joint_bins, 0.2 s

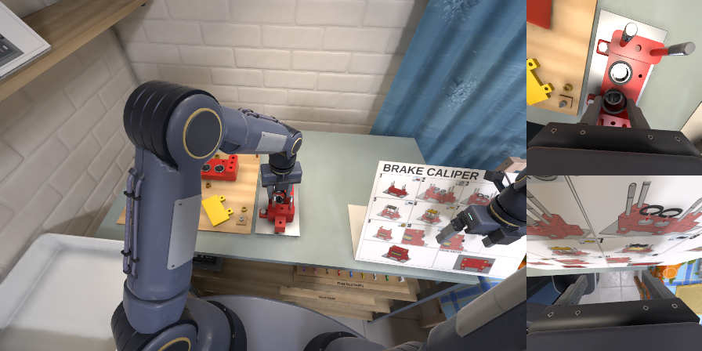R joints -24 20 -62 102 1 56 -42, 382 -420 962, 0 0 -100, 12 -99 0, 100. L joints -34 43 -16 94 -10 52 45, 470 51 904, 0 0 -100, 30 -95 0, 46. Torso joints 492. Base. Head 12 50. Camera 48 14 1501, 62 13 -77, 20 -98 0

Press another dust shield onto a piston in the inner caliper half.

128 128 128 128 128 128 128 232 128 130 128 129 129 125 130 83 128 128 128 128 128 128
